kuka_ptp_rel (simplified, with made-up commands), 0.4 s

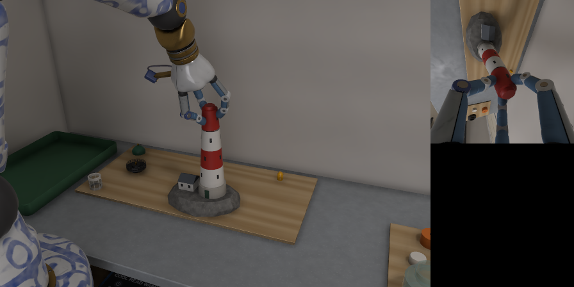R joints 85 12 70 109 -17 45 13, 500 -178 243, 37 -13 -92, 85 -34 39, 31, tips 0 -20 145, 22 13 145, -21 12 146. Torso joints 478. Base. Camera -252 -512 571, 83 35 -44, 38 -92 -2

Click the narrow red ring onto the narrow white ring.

PTP_REL {A1 -0.83, A2 0.43, A3 -0.62, A4 0.38, A5 -0.75, A6 -0.55, A7 0.69}
GRIP(15.1)
SET_thumb({thumb_x 0.0, thumb_y 11.8, thumb_z -9.2})
SET_index({index_x -13.9, index_y -7.9, index_z -15.1})
SET_middle({middle_x 13.9, middle_y -7.3, middle_z -15.5})
